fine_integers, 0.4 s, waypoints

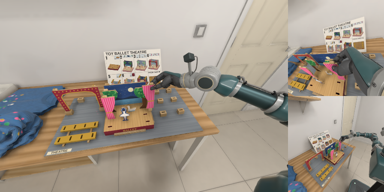R 509 -185 220, 17 81 -57, 98 -19 3, 1, tips 15 38 124, 24 54 126, 5 54 125, -10 42 56, -22 41 51. Base. Head -17 40. Camera 134 -29 500, 74 -22 -64, -29 -96 0
50930,-18506,22013,-18111,-15179,-9806,118,1506,3789,12416,2359,5387,12564,542,5427,12524,-1040,4221,5626,-2181,4144,5139,0,0,0,-2957,6917

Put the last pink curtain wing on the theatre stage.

50135,-15544,21585,-18081,-15152,-9807,0,1702,5238,11888,2207,4676,12267,523,4776,12227,-1061,4246,5595,-2107,4054,5206,5,-15,-2,-2944,6921
